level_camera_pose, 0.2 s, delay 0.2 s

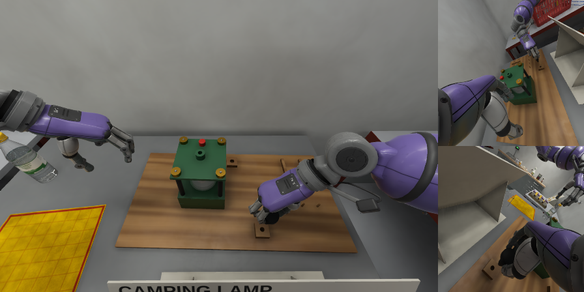R 126 425 164, 0 100 0, -99 0 -17, 32, tips 15 21 124, 24 68 125, 6 68 125, -10 41 57. L -241 295 231, 0 100 0, -91 0 -42, 61, tips 15 -9 124, 24 -84 125, 7 -85 125, -10 -40 66. Base. Head 0 47. Camera 1288, 0 73 68, 100 0 0
R532606291500600500401500483032t500500500i500500500m500500500r500500500 L440574308500600500409500458061t500500500i500500500m500500500r500500500 B500500500 E500500

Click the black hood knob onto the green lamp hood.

R526584295500600500400500493018t502517496i499490497m501492497 Lt500499500m500499499
